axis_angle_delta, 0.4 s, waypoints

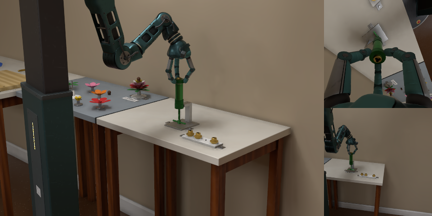R 451 23 202, 0 1 -100, -60 80 0, 34, tips 0 -27 151, 21 12 152, -21 12 152. Base. Camera -654 -1651 663, 50 82 -28, 85 -52 -1

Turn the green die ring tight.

position: 0.0 -0.1 0.1; rotation: -0.01 0.00 -1.00 22.3; gripper: 1.9; thumb: 0.0 1.9 -0.8; index: -2.4 -1.3 -1.4; middle: 2.5 -1.5 -1.5
base: 0.0 0.0 0.0
